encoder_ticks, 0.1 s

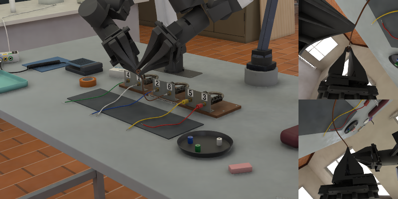R joints 10 12 114 10 36 -8, 431 -98 932, 26 87 -42, -75 45 48, 0. L joints 45 17 104 -2 115 56, 470 -55 961, 86 -27 -44, -7 79 -61, 11. Camera 1302 758 1293, -68 -65 -33, -68 73 -4
2161,2179,3347,2159,2454,1959,0,2559,2247,3230,2020,3353,2685,11

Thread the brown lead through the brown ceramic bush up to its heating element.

2161,2179,3347,2149,2454,1963,0,2559,2247,3230,2020,3353,2703,8
